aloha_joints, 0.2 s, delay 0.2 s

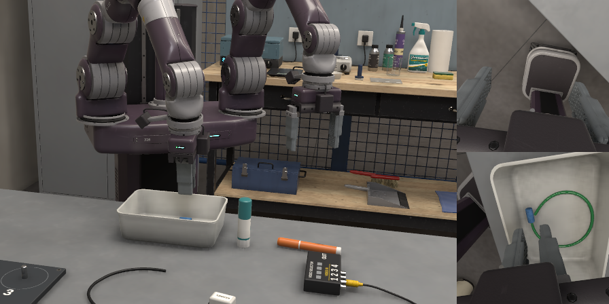R joints -12 30 13 94 8 51 -56, 443 -81 96, -15 8 -99, 87 -46 -17, 18. L joints 3 12 16 103 0 49 -3, 428 208 161, 0 0 -100, 0 -100 0, 94. Torso joints 685. Base. Camera 1498 -400 491, -90 35 -28, 35 94 3
[0.053, 0.217, 0.274, 1.794, 0.000, 0.857, -0.053, 1.00, -0.210, 0.520, 0.225, 1.637, 0.145, 0.890, -0.971, 0.19, 0.685, 0.000, 0.000, 0.000]

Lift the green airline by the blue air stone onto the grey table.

[0.052, 0.216, 0.274, 1.794, 0.000, 0.857, -0.053, 1.00, -0.182, 0.488, 0.250, 1.689, 0.144, 0.851, -1.011, 0.19, 0.685, 0.000, 0.000, 0.000]
